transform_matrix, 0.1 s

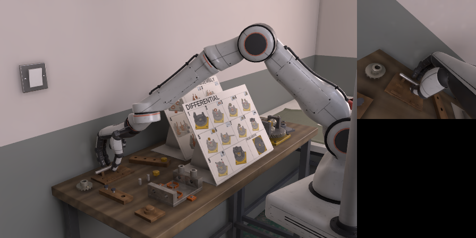R 719 414 898, 20 4 -98, 95 22 20, 24, tips 21 44 177, 33 89 178, 9 89 178, -14 57 94, -30 56 85. Base. Camera -458 970 1457, 77 -57 -29, -60 -80 -2
matrix: -0.225 0.955 0.196 0.719 0.974 0.221 0.042 0.414 -0.004 0.200 -0.980 0.898; gripper: 0.024; thumb: 0.021 0.044 0.177; index: 0.033 0.089 0.178; middle: 0.009 0.089 0.178; ring: -0.014 0.057 0.094; little: -0.030 0.056 0.085
base: 0.000 0.000 0.000

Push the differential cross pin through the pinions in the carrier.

matrix: -0.225 0.954 0.199 0.719 0.974 0.221 0.044 0.414 -0.002 0.204 -0.979 0.893; middle: 0.009 0.090 0.178; ring: -0.014 0.057 0.093; little: -0.030 0.056 0.084
